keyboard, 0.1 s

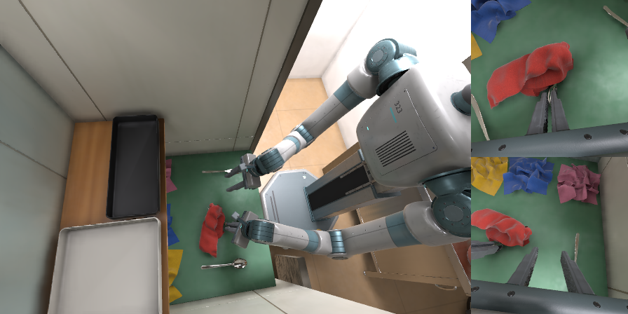R 83 939 293, -49 87 -6, -13 0 99, 50. L 93 1030 122, -34 93 16, 41 0 91, 7. Base. Camera 1850, 11 91 40, 99 -12 0

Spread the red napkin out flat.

L> d2 s2
